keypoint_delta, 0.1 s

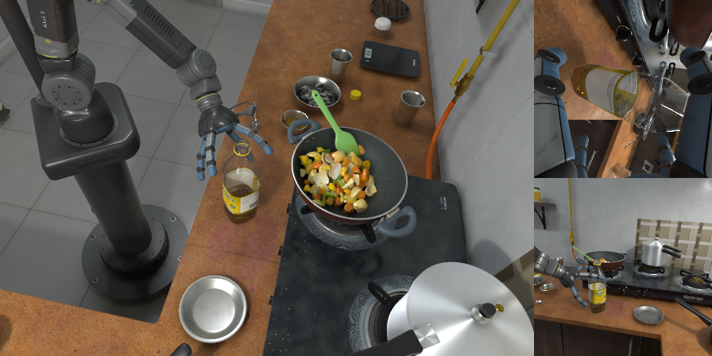R -26 738 576, 40 57 -72, -42 -58 -70, 150, tips 0 -99 139, 99 0 138, 0 99 138, -99 0 138. Camera 885, 6 80 59, 100 -7 0

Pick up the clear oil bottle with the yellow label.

R511516480500500500500500499t500501500i498500501m500498501r502500501
